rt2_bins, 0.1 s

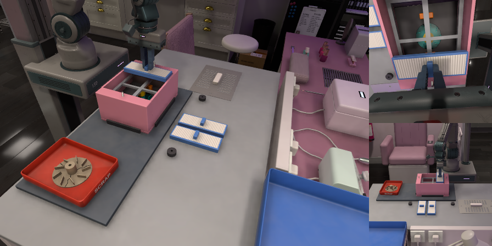R 446 -102 1010, -1 0 -100, -100 1 1, 11. Base. Camera 803 -760 1399, -24 72 -65, 94 35 5

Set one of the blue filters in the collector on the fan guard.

0 128 128 128 128 128 128 255 128 128 128
